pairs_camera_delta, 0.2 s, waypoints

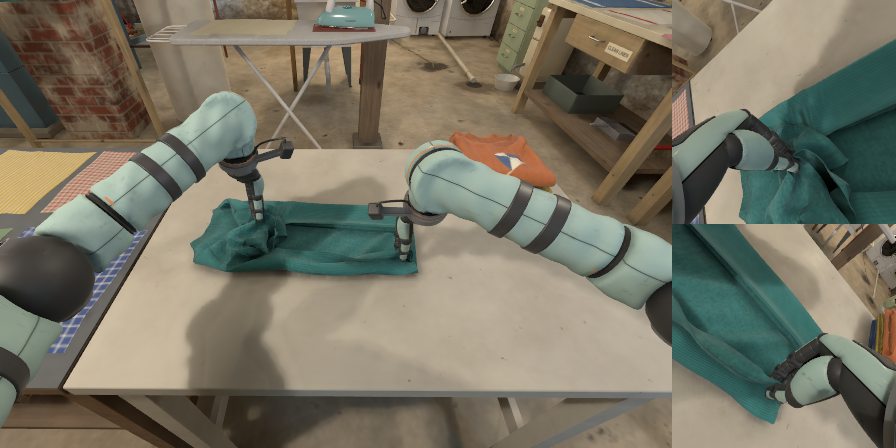R 120 49 559, -2 88 47, 7 -47 88, 0, tips 13 29 105, 20 42 105, 4 43 105. L -147 -17 601, 11 93 34, 25 31 -92, 0, tips 12 -34 106, 16 -45 106, 4 -42 105. Base. Head 0 28. Camera 451, 0 -72 -70

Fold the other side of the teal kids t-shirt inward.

R: position x=+0 y=-1 z=+1 grip=-1 thumb thumb_x=+1 thumb_y=+21 thumb_z=-7 index index_x=-3 index_y=-10 index_z=-4 middle middle_x=+0 middle_y=-5 middle_z=-3 | L: position x=+1 y=-6 z=+6 rotation rx=+0.1 ry=+0.2 rz=+0.2 grip=+1 thumb thumb_x=+3 thumb_y=-24 thumb_z=-9 index index_x=+0 index_y=+14 index_z=-5 middle middle_x=+0 middle_y=+5 middle_z=-3 | base forward=+0 left=-1 turn_left=+0.0 | head pan=-0.1 tilt=-0.7
